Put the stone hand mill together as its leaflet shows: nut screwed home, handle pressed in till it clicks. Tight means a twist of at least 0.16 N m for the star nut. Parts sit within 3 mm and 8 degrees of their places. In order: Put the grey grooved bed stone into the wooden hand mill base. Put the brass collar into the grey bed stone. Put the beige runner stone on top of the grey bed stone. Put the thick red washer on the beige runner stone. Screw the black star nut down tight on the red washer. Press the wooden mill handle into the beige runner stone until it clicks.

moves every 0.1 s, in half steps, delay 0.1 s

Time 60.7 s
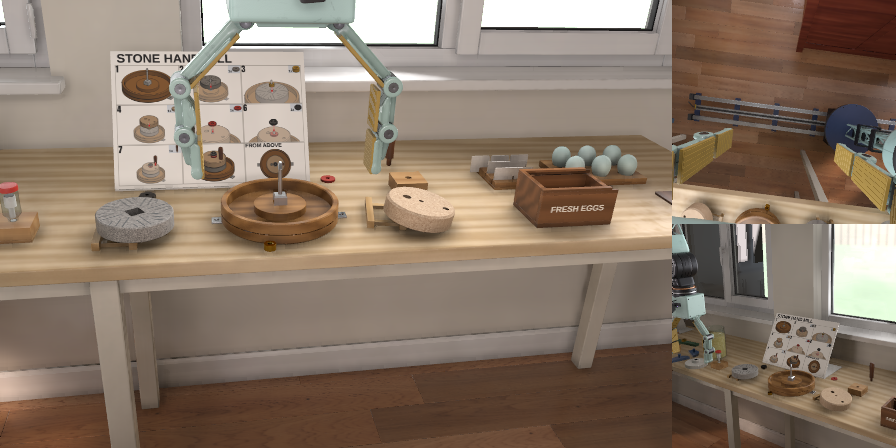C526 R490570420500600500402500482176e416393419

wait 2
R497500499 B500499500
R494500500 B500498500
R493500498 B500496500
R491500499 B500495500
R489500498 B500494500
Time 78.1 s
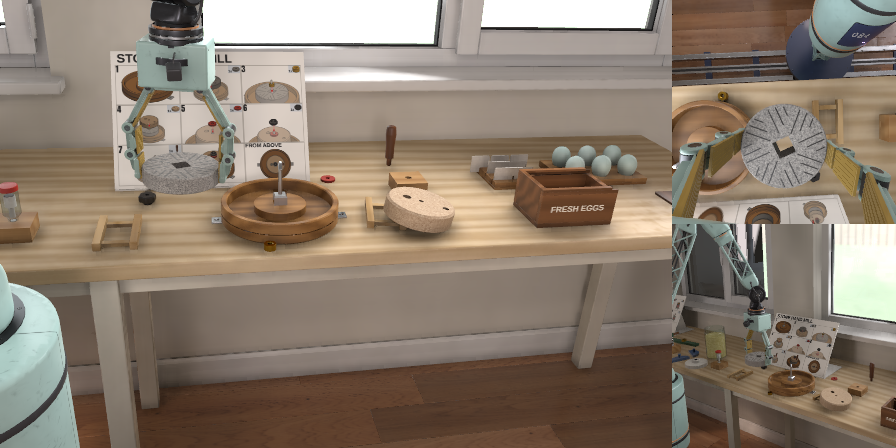C526 R440617542498600499400498505139e410435484

R606464536502526495500
R606464536502526495500
R604462535502526495500
R601468534501526496500
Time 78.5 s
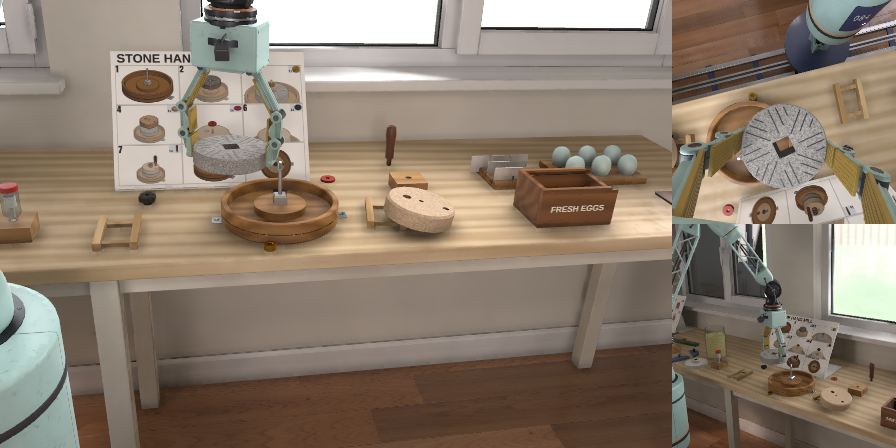C526 R462610550498600500403498524139e419438485

R590478532500522494500
R575492526502518493500
R551512518502512495500
R527532511503506497500
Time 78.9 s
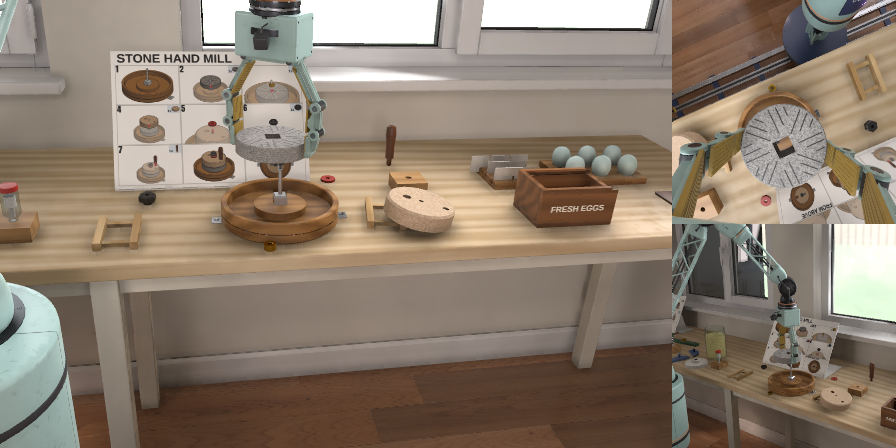C526 R477610555499600499407499537139e428442489

R511552507
R503562501
R499556498
R499544498
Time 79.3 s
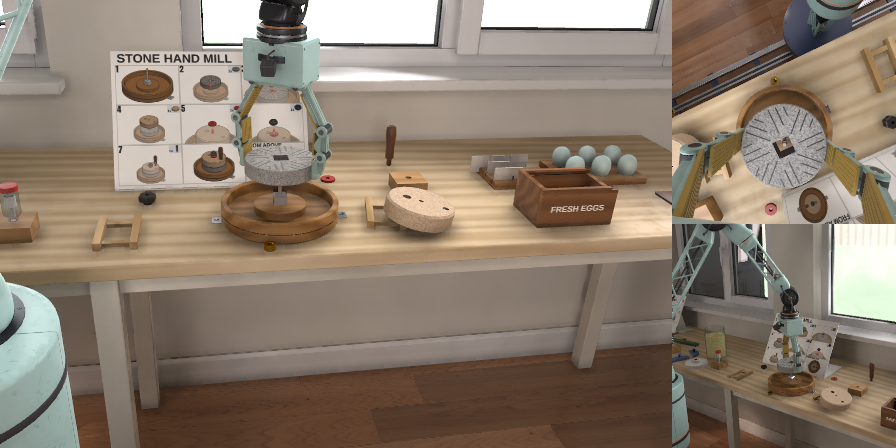C526 R479623556500600500408500538139e433447496

R500526500
R501516502
R499506498
R499502498
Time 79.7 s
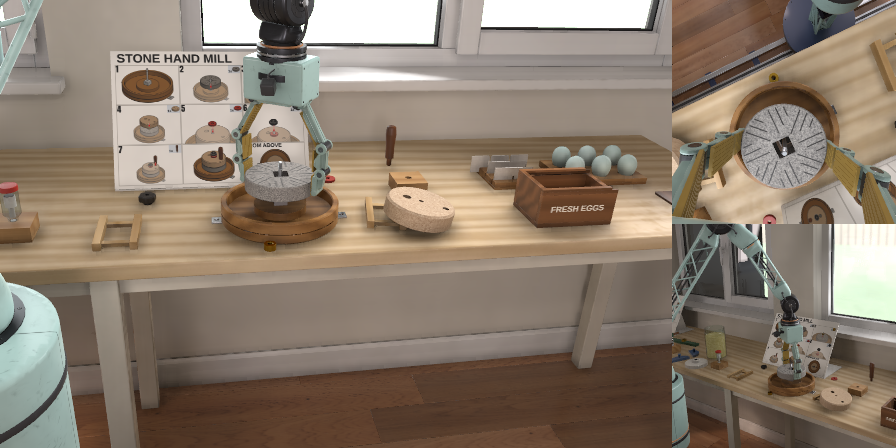C526 R479629556500600500408500538139e436449499

hold
R500494500
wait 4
R498496501
R497500499
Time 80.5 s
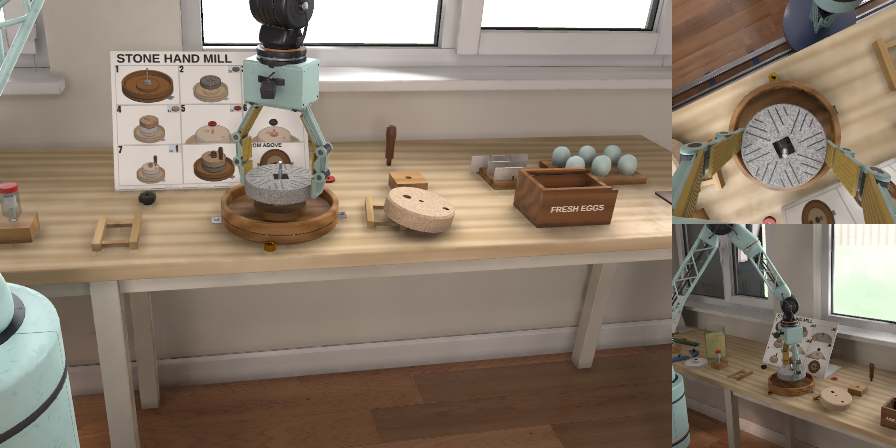C526 R479629556500600500408500538139e436450500

R497502499
R499500498
R500498500
R500500500
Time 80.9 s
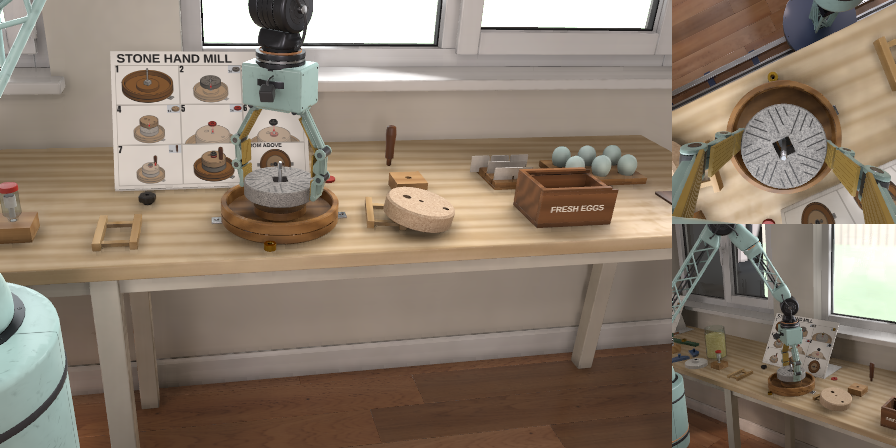C526 R479631556500600500408500538139e437451500

R500502500
R500502500
R500502500
R500504500
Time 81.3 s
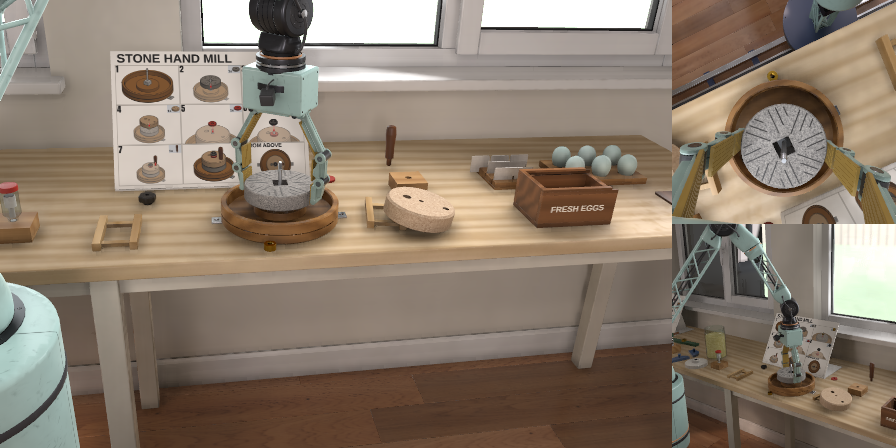C526 R479633556500600500408500538139e437452502

R500504500
R500504500
R500500500
R500498500
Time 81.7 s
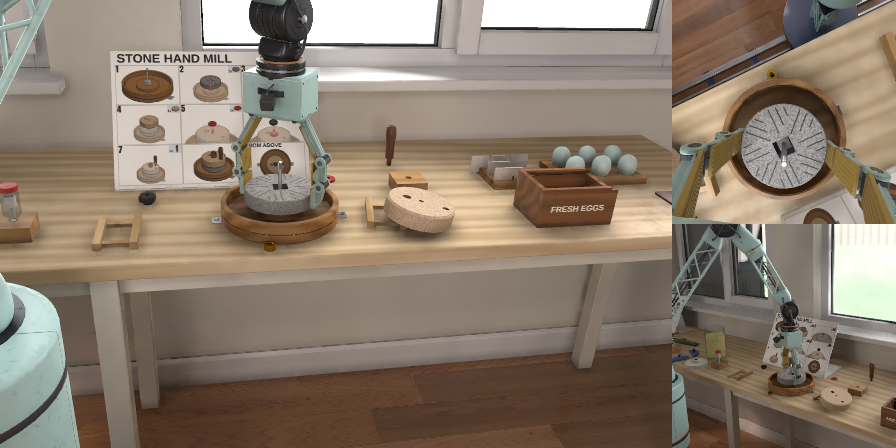C526 R479635556500600500408500538139e438453503

R499496498
R500496500
R500496500
R500494500
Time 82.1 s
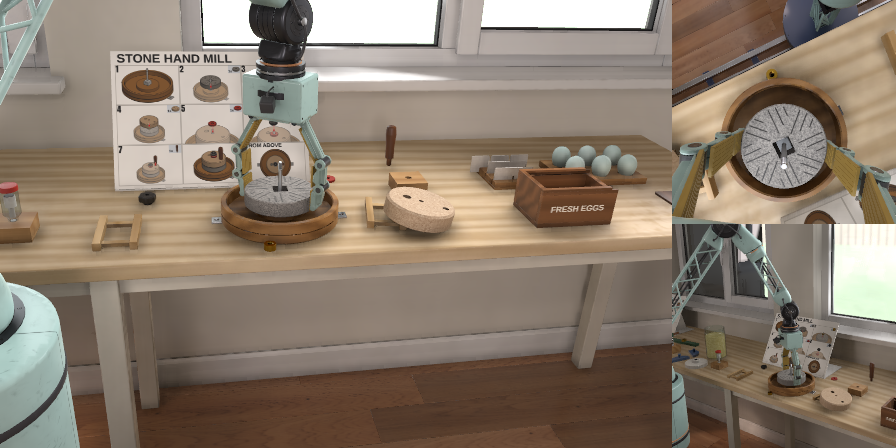C526 R479636556500600500408500538139e439453503

hold
hold
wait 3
R500500500500500500517
hold
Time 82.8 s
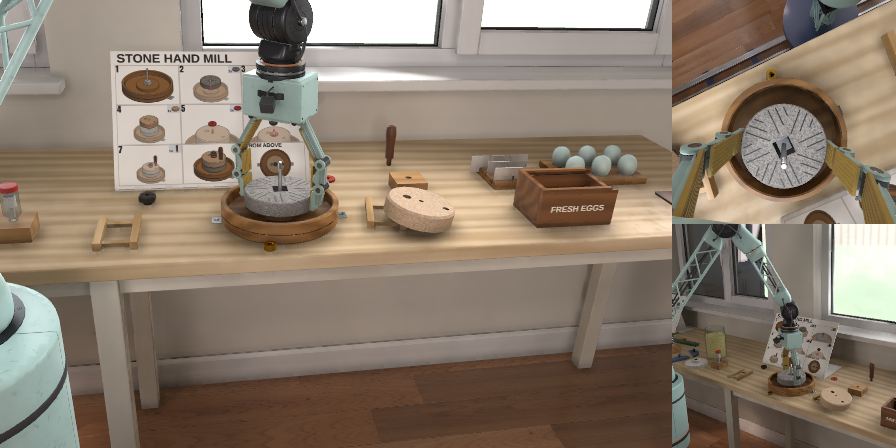C526 R479636556500600500408500538139e439453503

hold
hold
hold
R500492500
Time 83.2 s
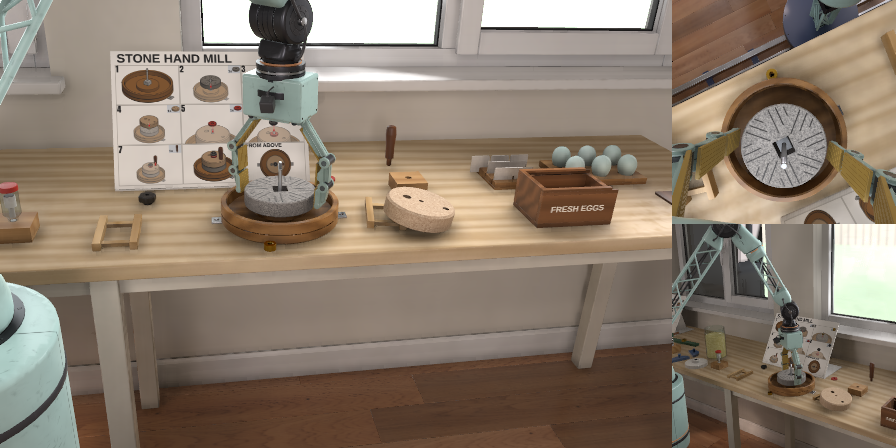C526 R479636556500600500408500538156e439453503

R499482498
R499466496
R500458494
R498454477500494500500
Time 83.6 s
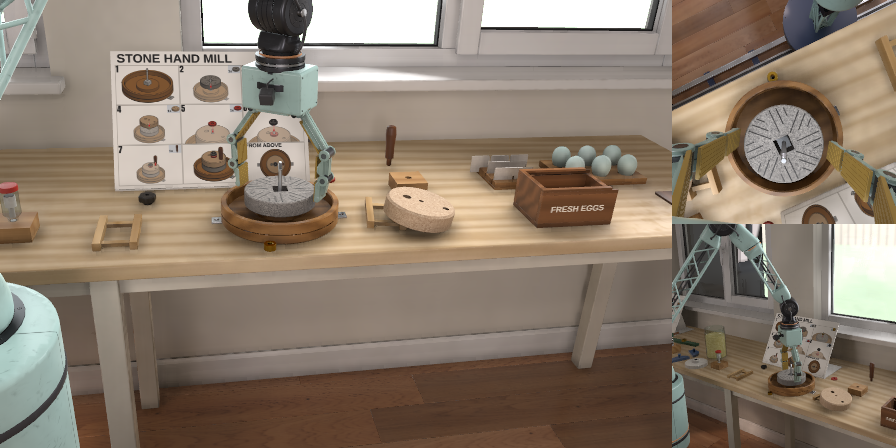C526 R479629555500600501408500538156e436449499

R497462456500486500500
R496472429500480500500
R494480411498474501460
R495486402498472501460
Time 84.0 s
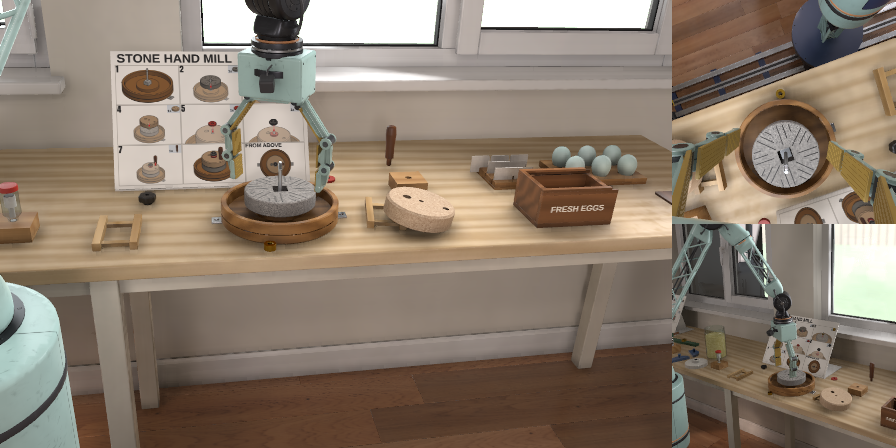C526 R478623541500600501403500525156e432443488

R494494405496474501460
R494506417496478501460
R496516436496482499460
R498532458496488499460
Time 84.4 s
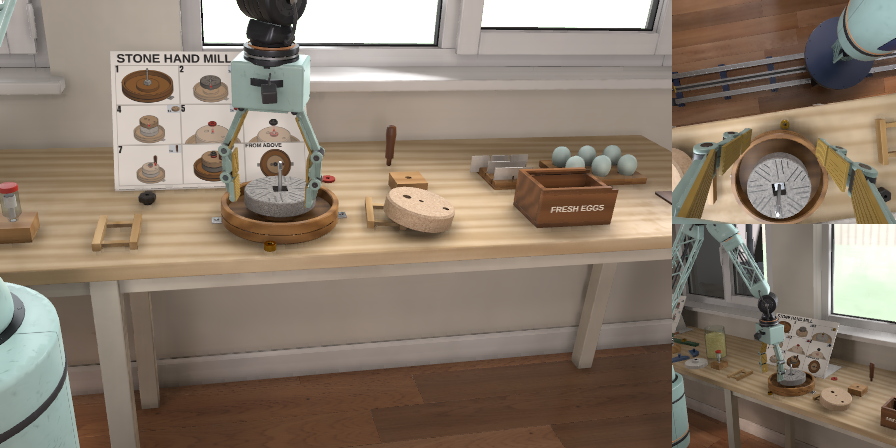C526 R477623524500600502400500507108e432439478

R499544479496494499460
R500544494496498501460
R500536500498500501462
R500526500
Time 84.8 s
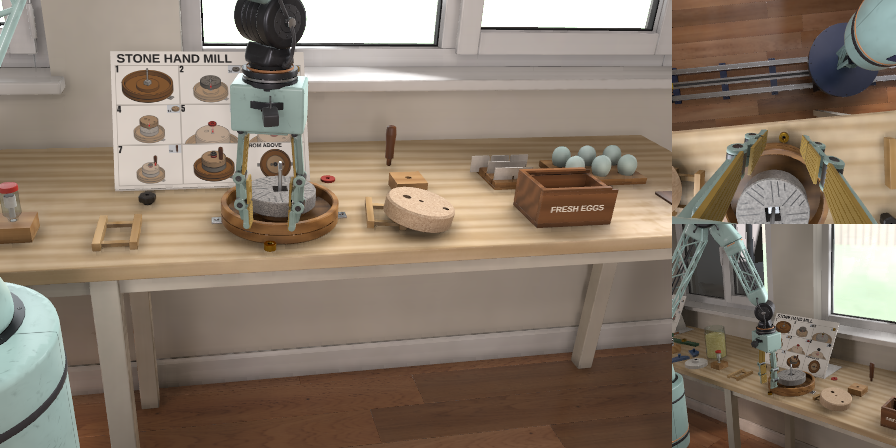C526 R477632521499600501400499505051e438443483

R500518500
R500510500
R500508500
hold
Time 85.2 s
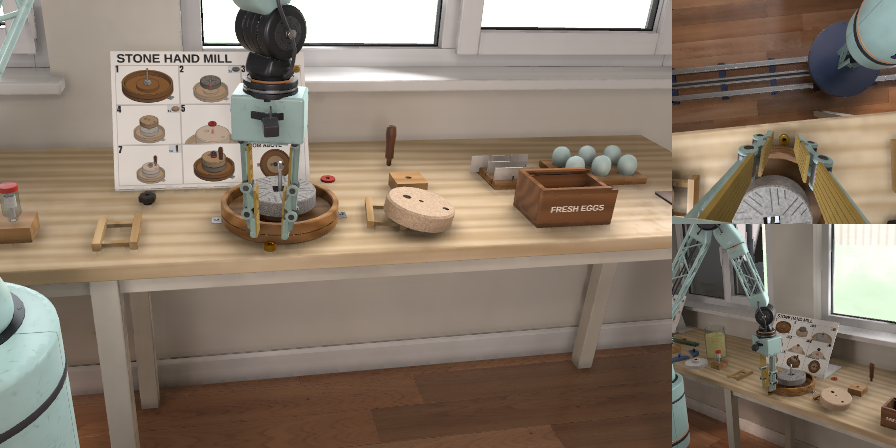C526 R477635521500600500400500505042e440444485

hold
R500500500
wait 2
R500508500
R500516500
R498524501
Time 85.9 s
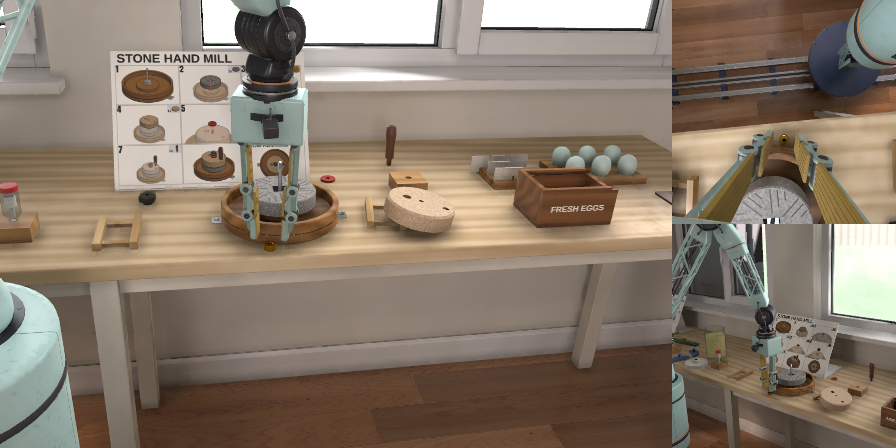C526 R477636521500600500400500505042e441445486

R498524501
R500520500
R500512500
hold
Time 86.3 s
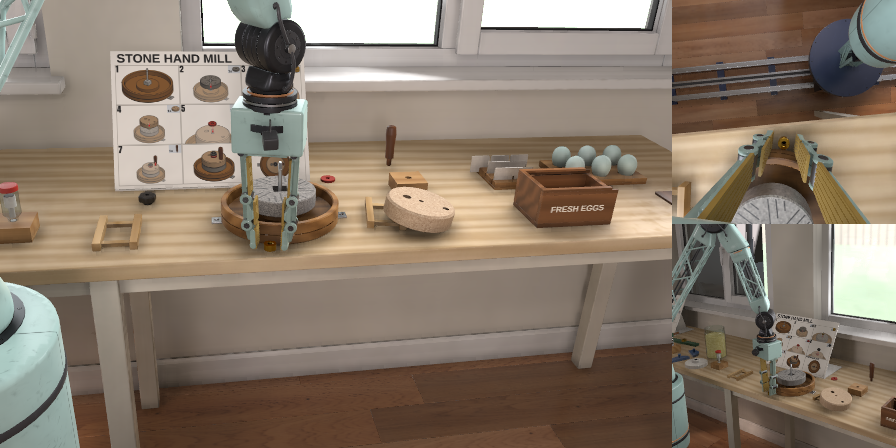C526 R477641521500600500400500505042e444448489

hold
R500500500500500500460
R500500500500500500460
R500500500500500500460
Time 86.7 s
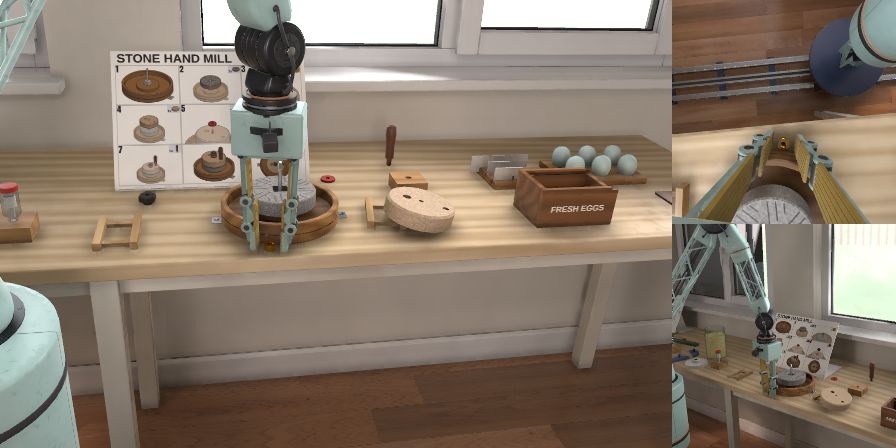C526 R476641521500600500400500505042e444448489

hold
R500500500500500500467
hold
hold
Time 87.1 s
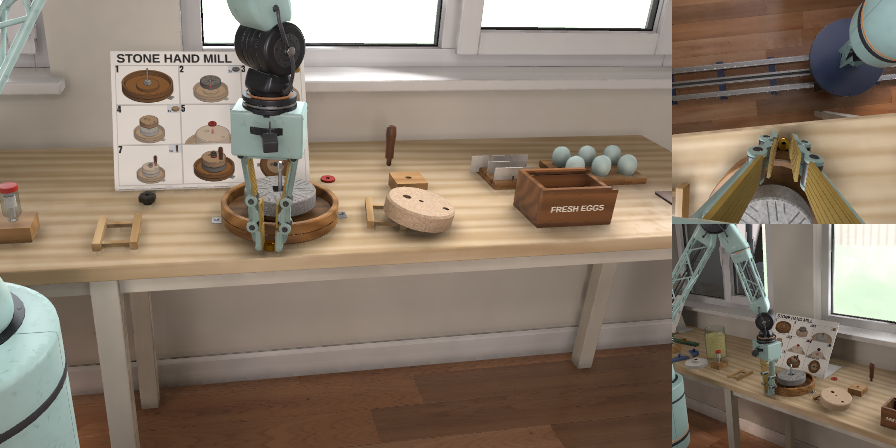C526 R476641521500600500400500505021e444448489

hold
R500490500
R500476500
R499452498
R500432500
R499408504498500501500
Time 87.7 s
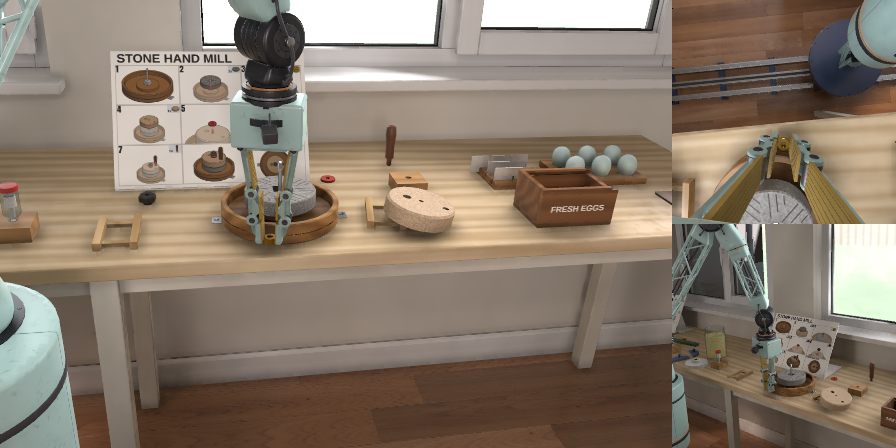C526 R476634521500600501400500505021e437442482

R500398513
R503404533
R506420557
R507446585
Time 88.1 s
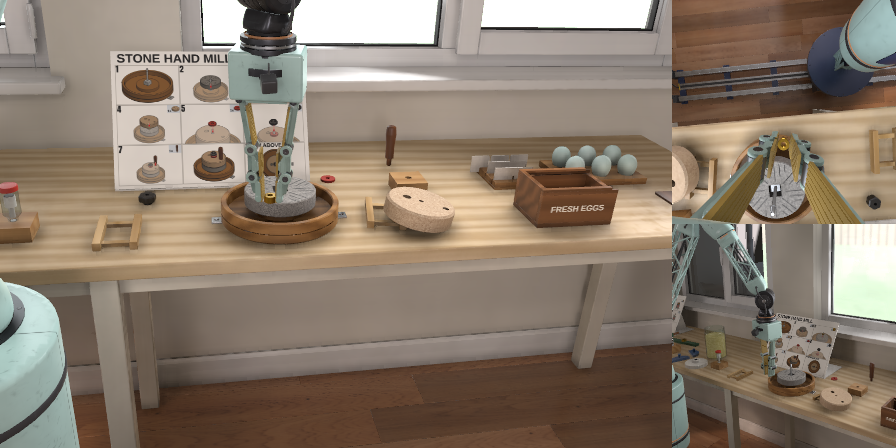C526 R477613526501600500400501505021e425435474

R508464599
R508480599
R506486587
R506498570
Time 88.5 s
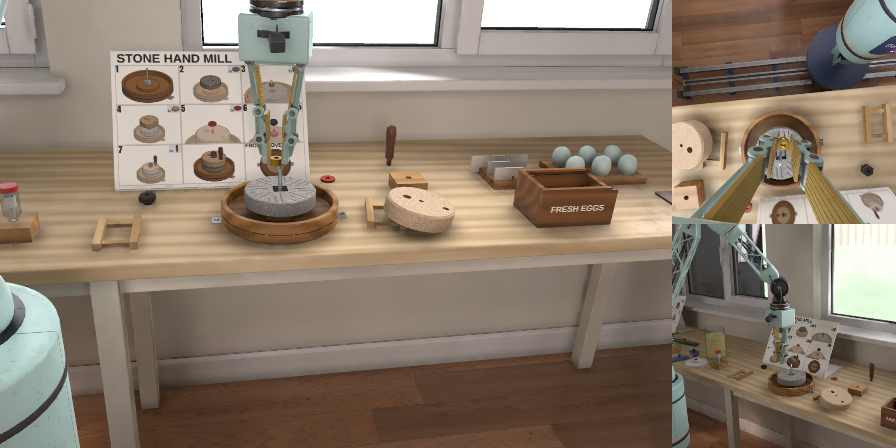C526 R478606545500600498400500505021e425438483

R505504549
R503512527
R501516510
R501516502
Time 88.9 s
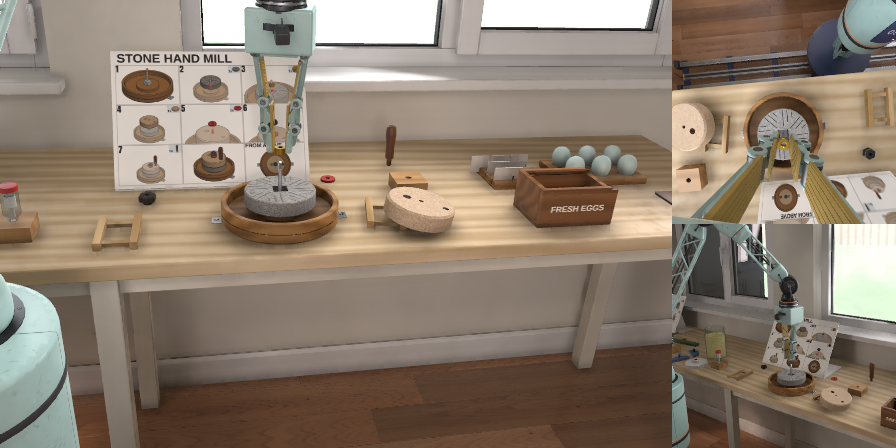C526 R479607554500600499400500505021e427441487

R500510500
hold
hold
hold
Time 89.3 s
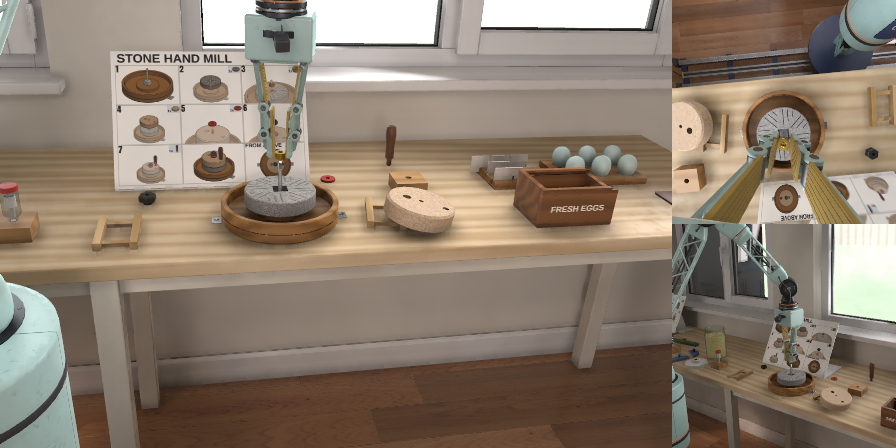C526 R479609554500600500400500505021e427441488

R500502500
R498504501
R498506501
R500506500
R500506500
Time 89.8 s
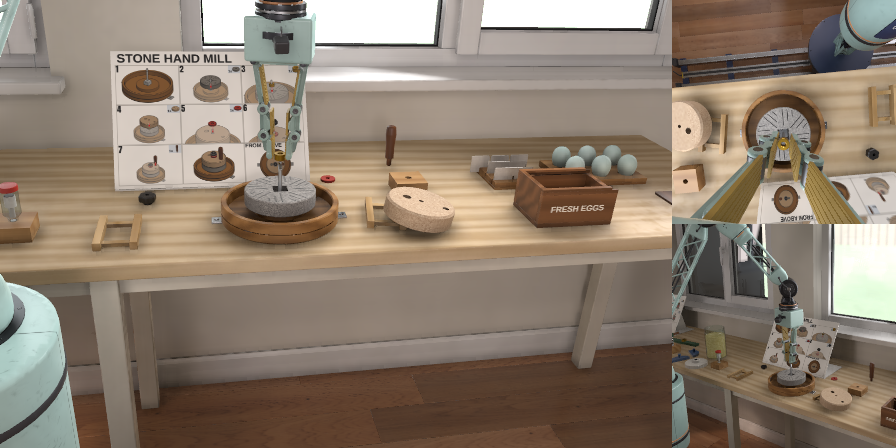C526 R479610554500600500400500505021e428441488

R500506500
R500504500
R500504500
R500506500
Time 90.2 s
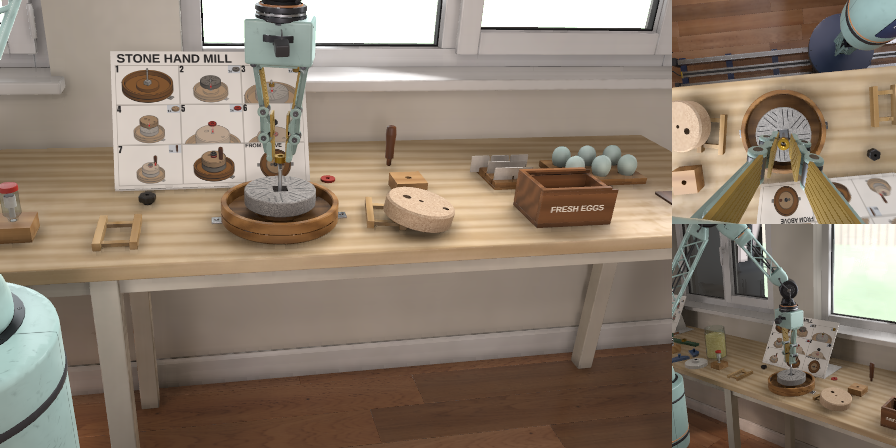C526 R479611554500600500400500505021e428442489

R500510500
R500510500
R500510500
R500510500
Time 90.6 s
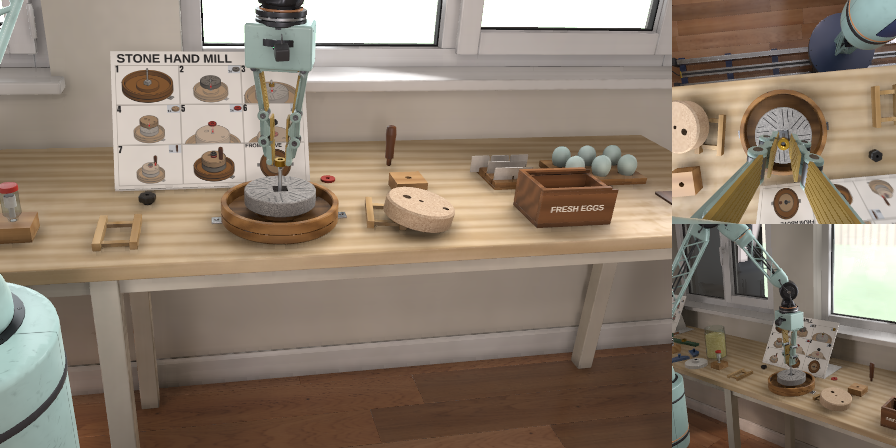C526 R479613554500600500400500505021e429443490

R500510500
R500510500
R500510500
R500512500
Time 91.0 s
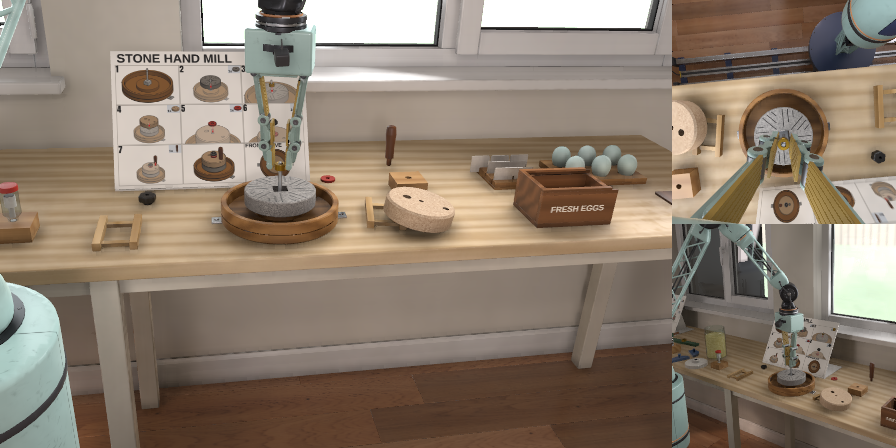C526 R479615554500600500400500505021e430443491

R500512500
R500512500
R500510500
R500510500
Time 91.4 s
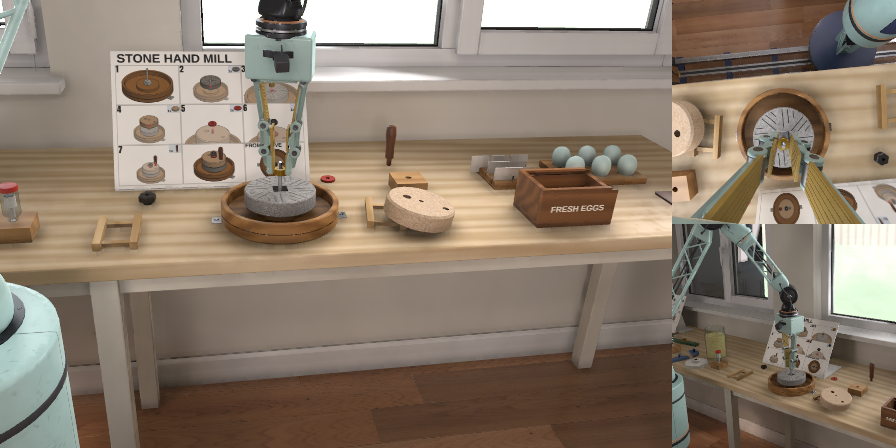C526 R479618554500600500400500505021e431444493

R500510500
R500510500
R500510500
R500510500
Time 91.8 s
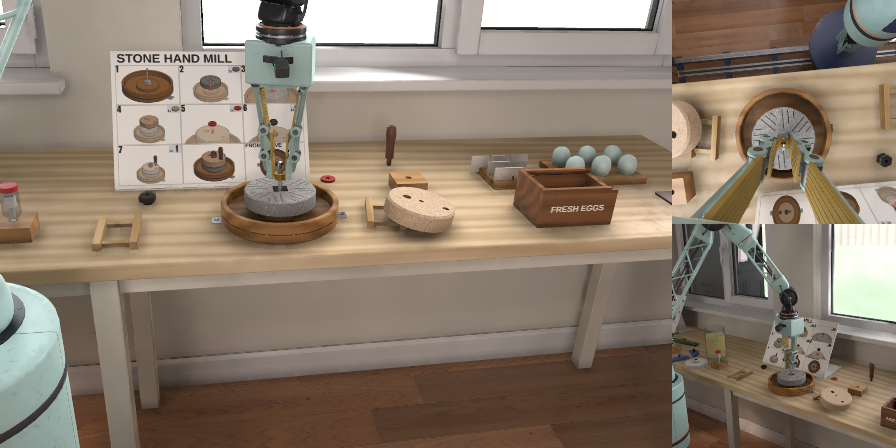C526 R479620554500600500400500505021e432445494

R500510500
R500510500
R500510500
R500512500
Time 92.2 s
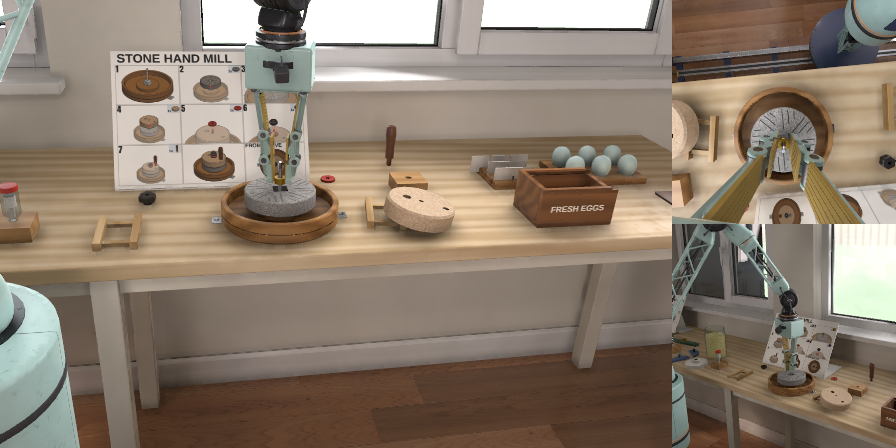C526 R479622554500600500400500505021e433446495

R500512500
R500512500
R500510500
R500508500
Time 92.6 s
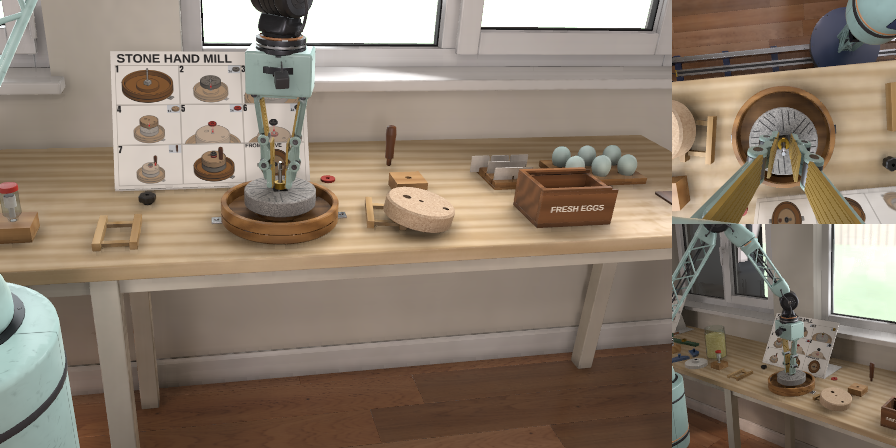C526 R479625554500600500400500505021e434447496

R500506500
hold
R500502500
R500502500
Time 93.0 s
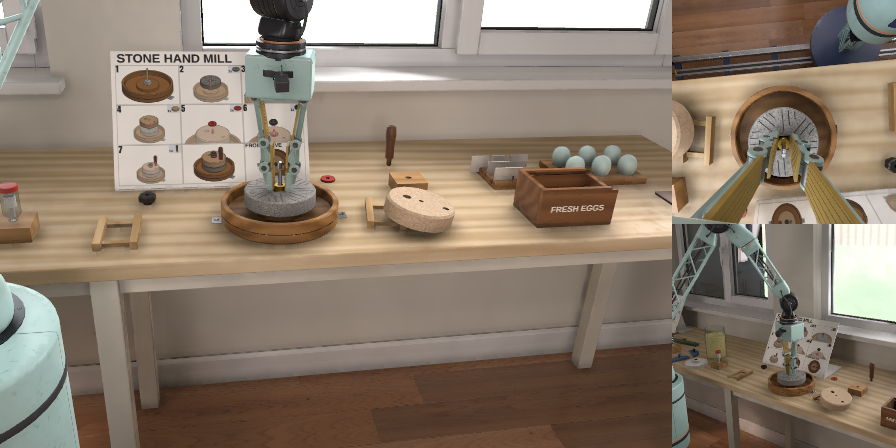C526 R479626554500600500400500505021e434448497

hold
hold
hold
R500500500500500500514
hold
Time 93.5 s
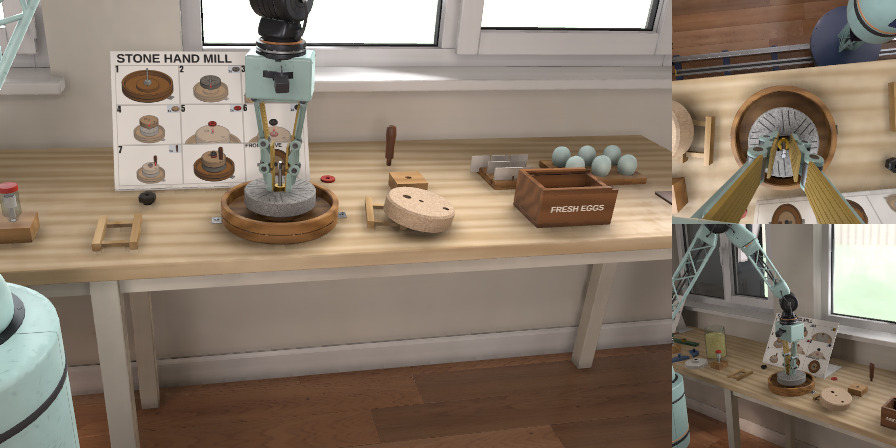C526 R479626554500600500400500505021e435448497

hold
hold
hold
hold
R499496498500500500540
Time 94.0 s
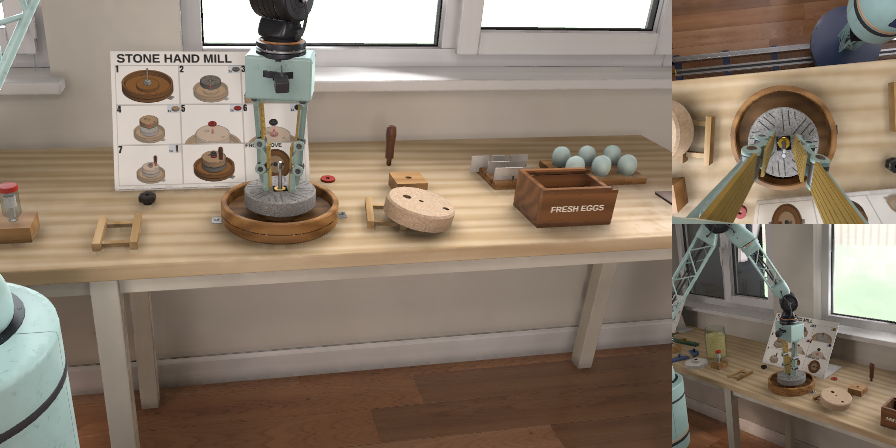C526 R479626554500600500400500505036e435448497

R499486498500500500540
R500468500500500500540
R501450502500500500540
R500430500500500500540
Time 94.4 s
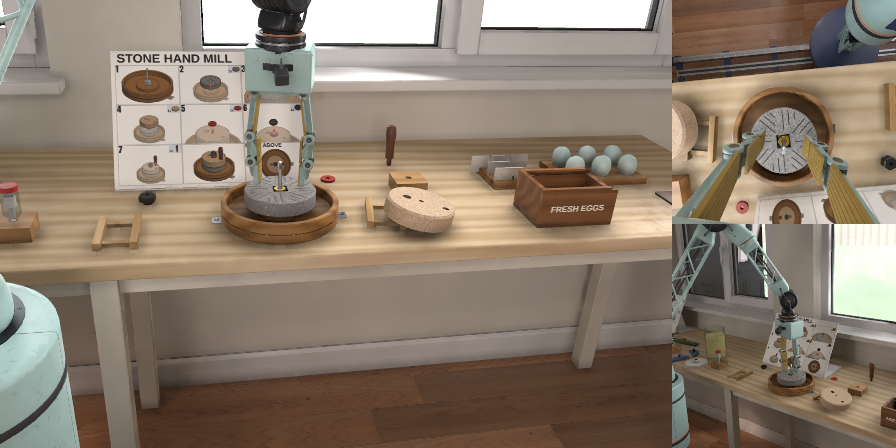C526 R479620554500600500400500505087e432445493

R503414501500500500540
R511414500501500502540
R523430500499500503540
R543454502499500504540
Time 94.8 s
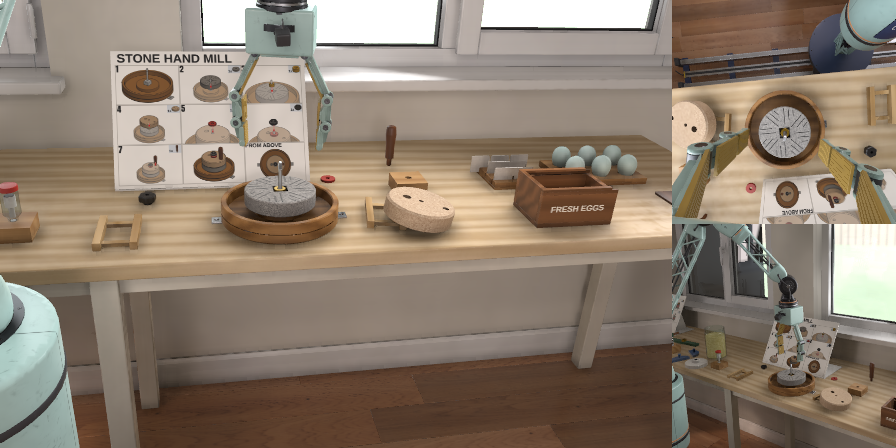C526 R481602554500600501400500505145e426439484

R559482504498500505531
R578510504498500505500
R589530504500500506500
R599540503500500506500
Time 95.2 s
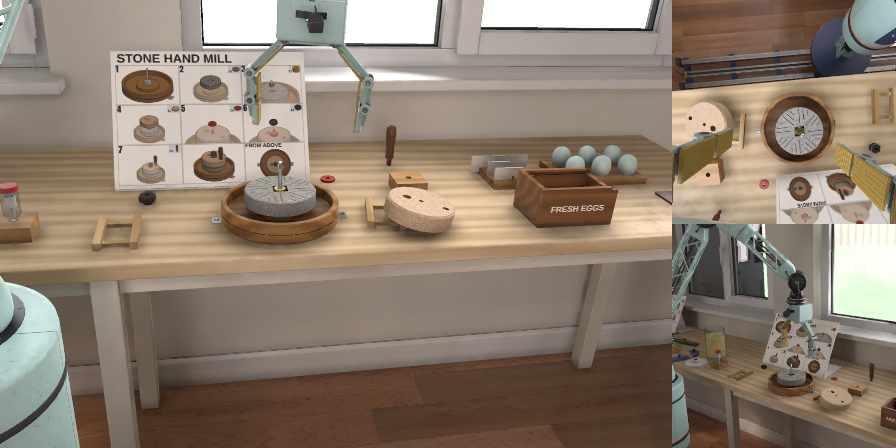C526 R496602555495600500400495505176e437444487

R601544504499500504500
R599546505501500504500
R599546503501500504500
R601546502501500504500
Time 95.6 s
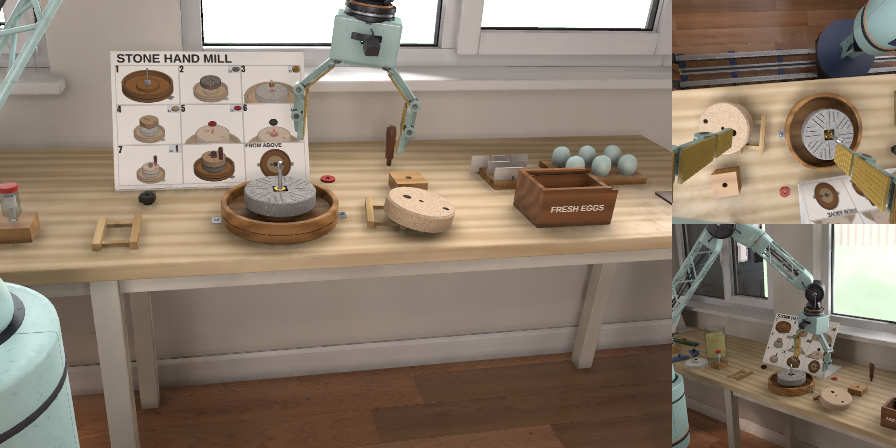C526 R517611556489599500401489504176e455456493

R599544505501500502500
R598544506503500501500
R595544504503500501500
R588542503503502501500
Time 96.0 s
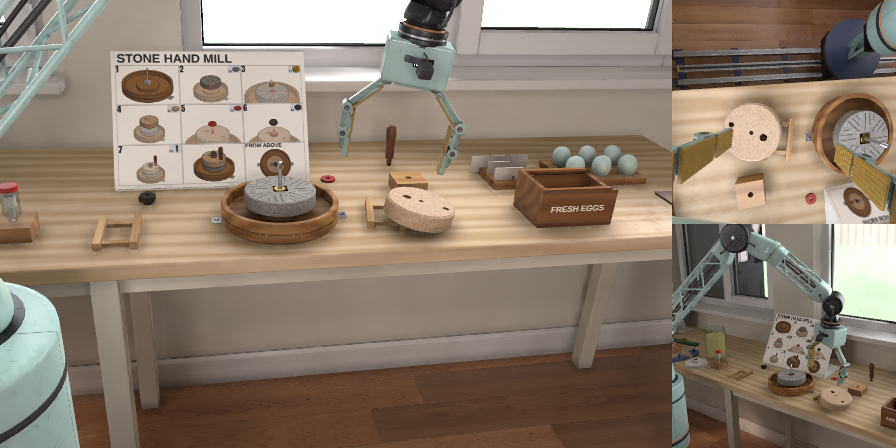C526 R538620557485599500401485504176e473470497

R575536503503502501500
R556532503502500499500
R535532502501500497500
R516528503
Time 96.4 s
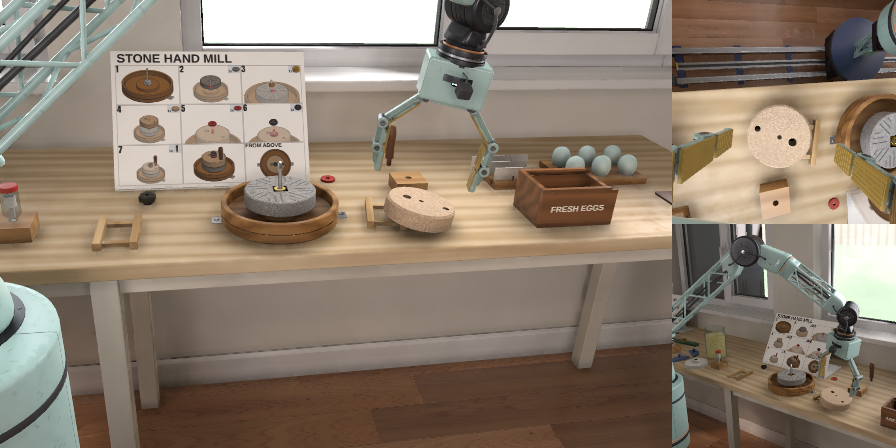C526 R550627558482598501402482504176e483481499

R503524501
R498516501
R498510501
hold
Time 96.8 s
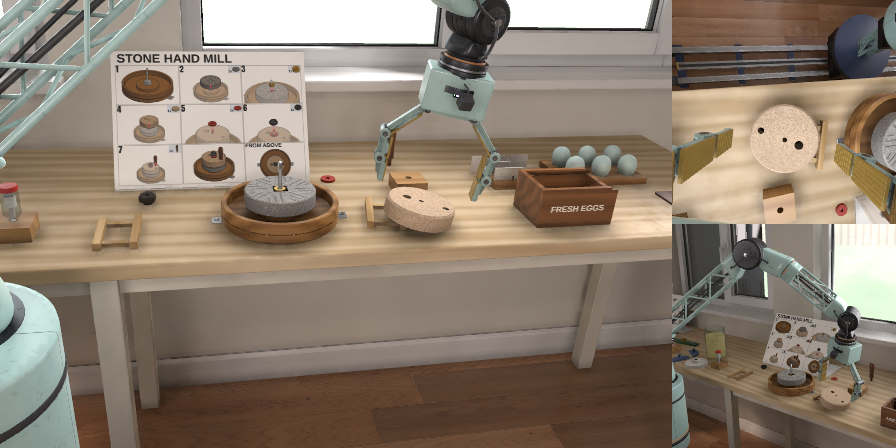C526 R550631558483599501402483505176e484482500

R500502500500500500500
R500500500
hold
hold
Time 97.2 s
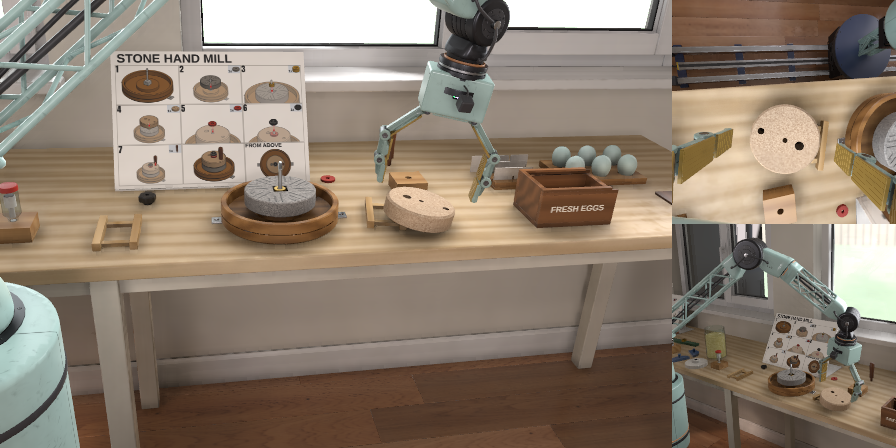C526 R550631558483599501402483505176e484482500

hold
hold
R498508501
R496516501
R494528500
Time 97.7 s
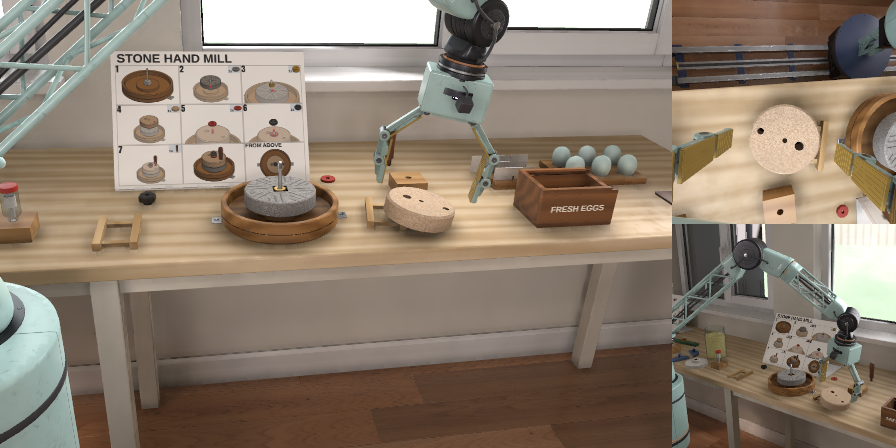C526 R550633558483599501402483505176e484483501

R492536501
R492538501498500501500
R494530500
R496518501
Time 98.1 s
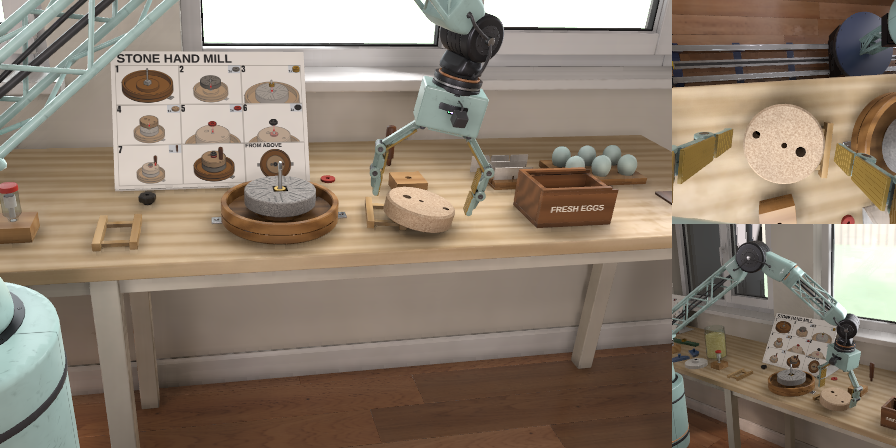C526 R548640558482598500402483505176e486486503

R498508501
R500504500
hold
R500500500500500500460
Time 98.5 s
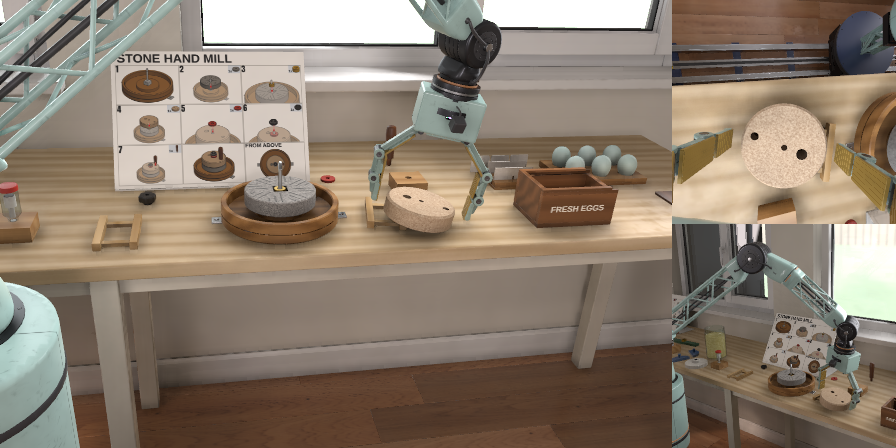C526 R548641558483598500402483505176e486486503

R500500500500500500460
R500500500500500500460
R500500500500500500460
R500500500500500500460
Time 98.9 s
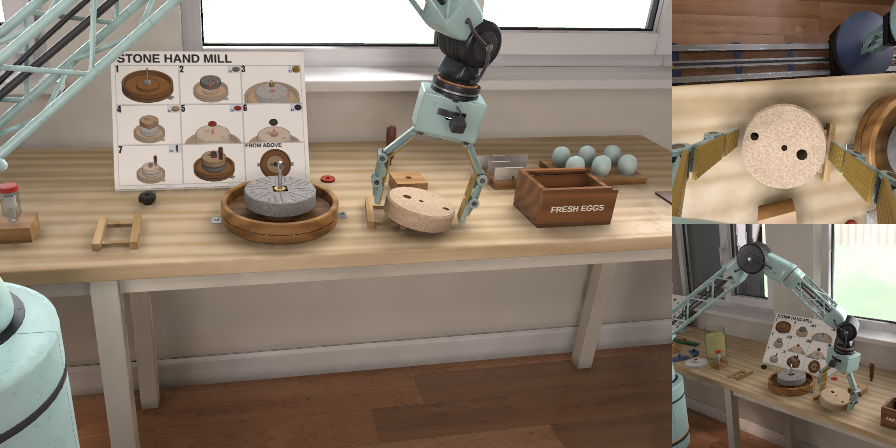C526 R548641558483598500402483505146e486486503

R500500500500500500460
R500500500500500500490
R500500500500500500490
R500500500500500500490
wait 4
R500490500
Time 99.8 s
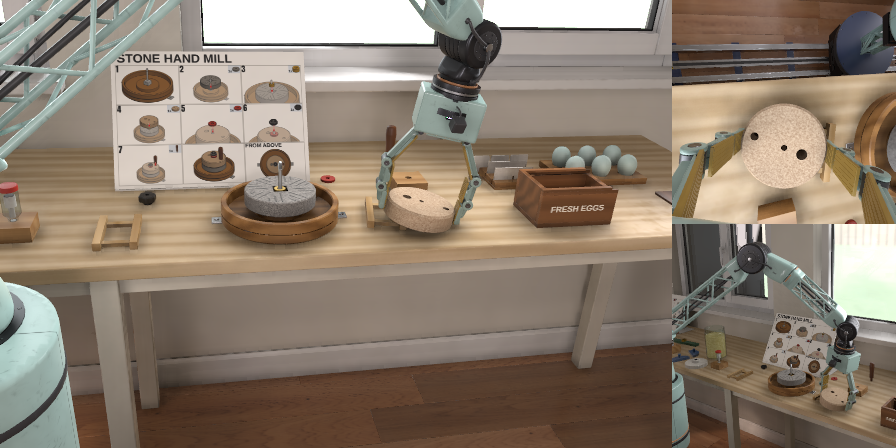C526 R548641558483598500402483505139e486487503

R497476499
R489450500501498497500
R479426501501496497500
R458408500501492497500
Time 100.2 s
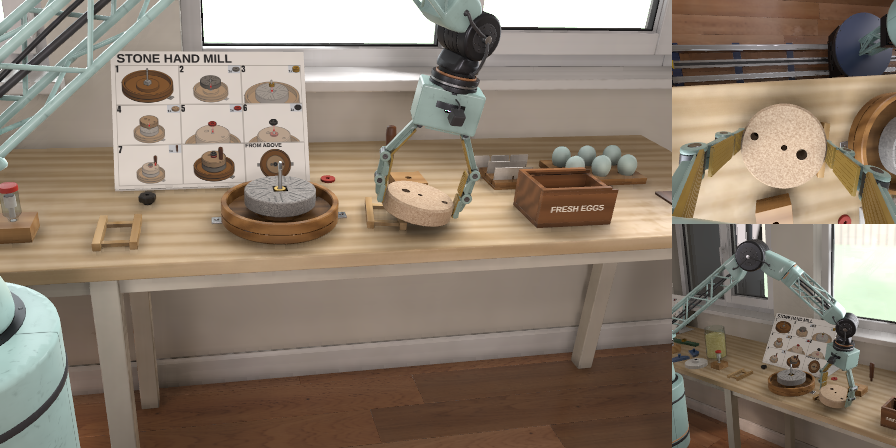C526 R546633558484599501401484503139e482481501

R435410498501488496500
R416422496501484496500
R404440498501480496500
R396454499501480496500
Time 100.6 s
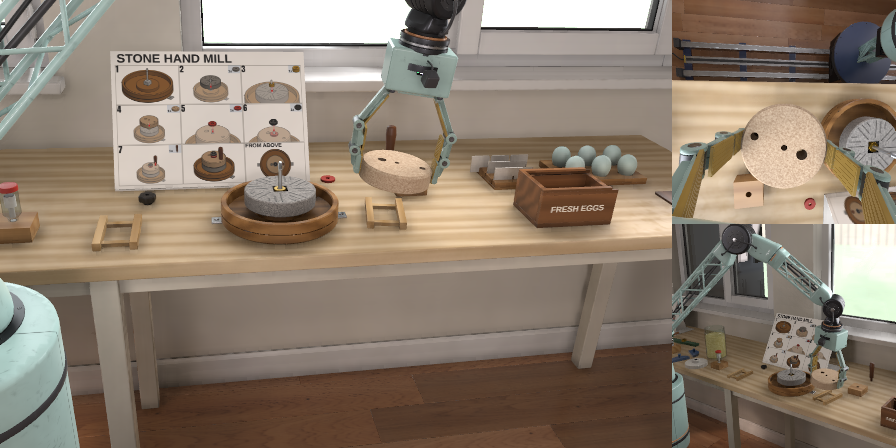C526 R529619557489599501401489492139e465464497

R391460498501480497500
R390466497499480498500
R392470496499478498500
R390470497499478496500
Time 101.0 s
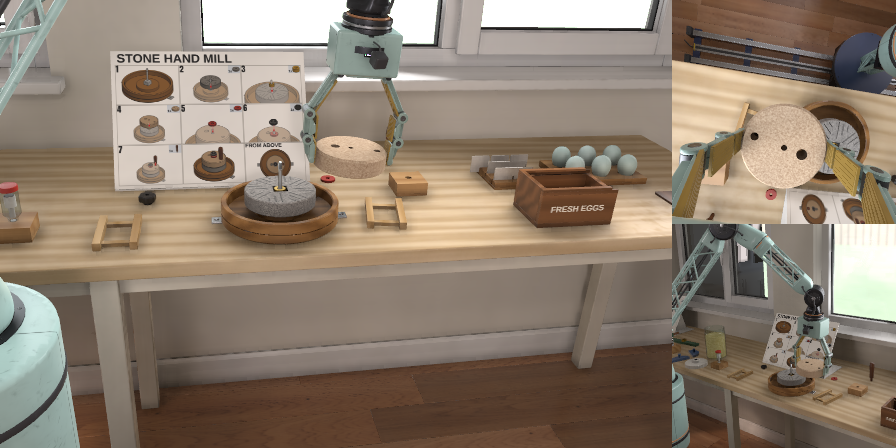C526 R506613557494600501403494476139e447452493

R393470498499480496500
R404474498499482498500
R421480499500484500500
R440486498501488502500
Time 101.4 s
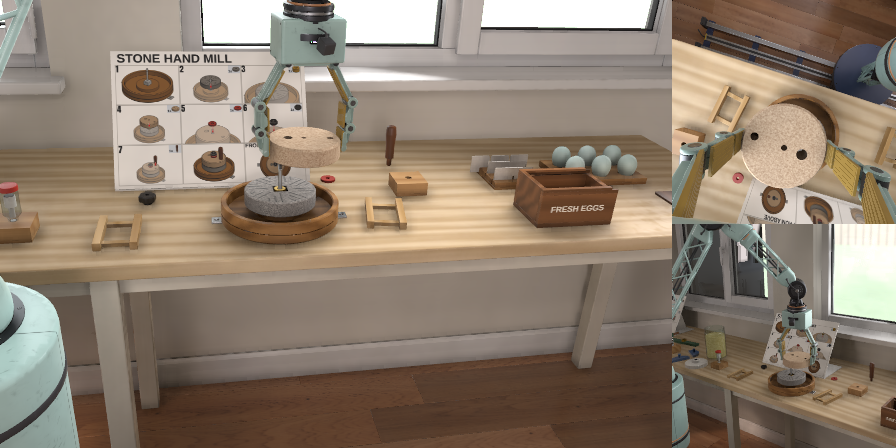C526 R486609556499600500407499463139e432443489

R455494499498492501500
R474502499
R487506500499498503500
R496504499
